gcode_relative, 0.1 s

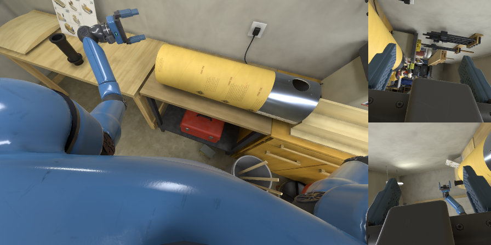R 567 -571 1236, 66 75 0, 0 0 -100, 94. L 658 393 1182, 59 -80 0, -1 0 100, 94. Base. Camera 88 17 1532, 41 12 -91, 28 -96 0

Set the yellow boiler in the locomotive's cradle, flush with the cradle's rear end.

T1 G91 G1 X0.2 Y-0.5 Z-9.6
T2 G91 G1 X0.0 Y-0.6 Z-9.7
